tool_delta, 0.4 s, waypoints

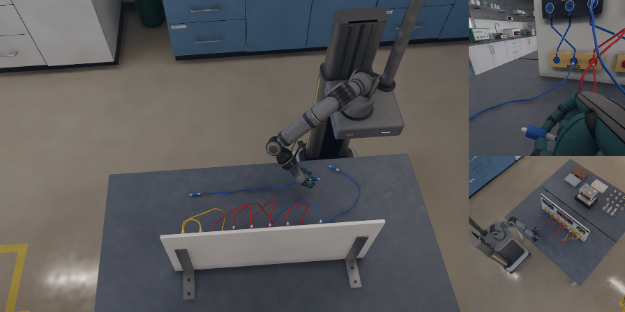R 263 1518 846, 73 68 6, 7 1 -100, 4, tips 15 25 91, 16 45 93, 5 38 55. Base. Camera 1574, -3 84 54, 100 3 0

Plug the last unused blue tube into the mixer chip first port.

R586510448506496512496t502517491i504483488m500500499 B500500500
